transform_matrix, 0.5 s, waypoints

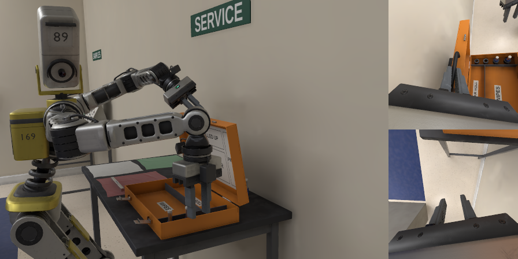R 358 -620 137, 0 0 -100, 91 42 0, 34. L 486 -228 326, 49 -62 -61, -83 -12 -54, 10. Base. Camera 130 -1377 450, 28 95 -16, 96 -29 -3
right matrix: -0.420 0.908 0.001 0.358 0.908 0.420 0.000 -0.620 -0.001 0.001 -1.000 0.137; gripper: 0.034
left matrix: -0.260 -0.831 0.493 0.486 -0.777 -0.123 -0.617 -0.228 0.573 -0.543 -0.613 0.326; gripper: 0.010
base: 0.000 0.000 0.000

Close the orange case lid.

right matrix: -0.420 0.908 0.001 0.358 0.908 0.420 -0.001 -0.620 -0.001 0.001 -1.000 0.137
left matrix: -0.216 -0.869 0.445 0.427 -0.763 -0.134 -0.632 -0.237 0.609 -0.476 -0.635 0.311; gripper: 0.007
